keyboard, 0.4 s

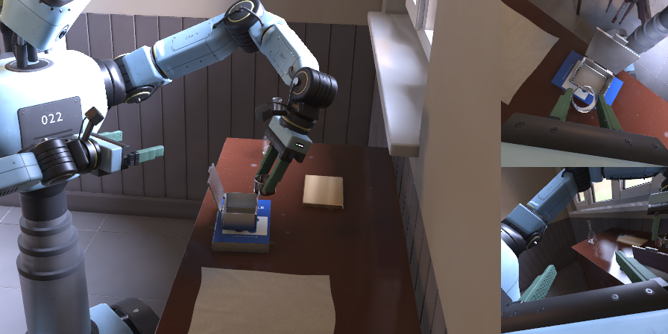R -223 576 1293, 60 16 78, 79 -1 -61, 110. L 42 627 1238, -42 90 -12, -29 0 96, 43. Camera 1583, 1 44 90, 100 -2 0

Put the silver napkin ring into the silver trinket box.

L> a32 f5 w4 e16 x10
